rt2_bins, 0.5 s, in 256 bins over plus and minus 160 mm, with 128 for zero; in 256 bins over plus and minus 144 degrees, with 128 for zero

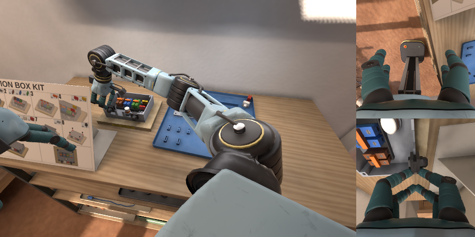R 642 -357 105, 31 11 -94, -30 95 2, 9, tips 18 -12 129, 19 13 129, -19 5 126, -19 -4 126. L 409 -53 266, 0 0 -100, 0 -100 0, 112, tips 19 66 131, 19 -66 131, -19 -66 131, -19 66 131. Base. Head -59 45. Camera 96 -71 543, 36 -60 -71, -86 -51 0

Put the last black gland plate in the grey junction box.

0 128 128 117 128 128 128 255 128 128 128 128 128 128 128 128 128 128 128 128 128 128 128 128 128 128 0 128 128 128 128 128 128 128 128 128 128 128 128 128 128 128 128 128
